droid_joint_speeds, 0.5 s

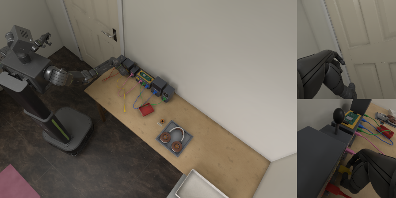R joints 34 2 27 58 -39 -71 95, 581 -423 28, 37 9 -93, -28 -94 -20, 3, tips 14 28 90, 15 50 91, 5 38 53, -9 37 47, -19 36 42. L joints -16 29 0 130 -4 -43 61, 483 268 206, 62 -24 -75, -76 -42 -50, 35, tips 13 -7 93, 13 -72 94, 5 -37 63, -8 -34 55, -18 -33 50. Torso joints 820. Base. Camera -432 -1010 1700, 45 14 -88, 42 -90 7

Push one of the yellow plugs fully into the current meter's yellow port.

[0.04, 0.02, 0.00, -0.08, -0.01, 0.03, 0.02, 1.00, 0.000, 0.000, 0.000, 0.000, 0.000, 0.000, 0.000, 0.000, 0.000, 0.000, 0.000, 0.000, 0.000, 0.000, 0.000, 0.01, 0.00, 0.00, -0.01, 0.00, 0.00, 0.00, 0.58, 0.000, 0.000, 0.000, 0.000, 0.000, 0.000, 0.000, 0.000, 0.000, 0.000, 0.000, 0.000, 0.000, 0.000, 0.000, 0.000, 0.000, 0.000, 0.000]
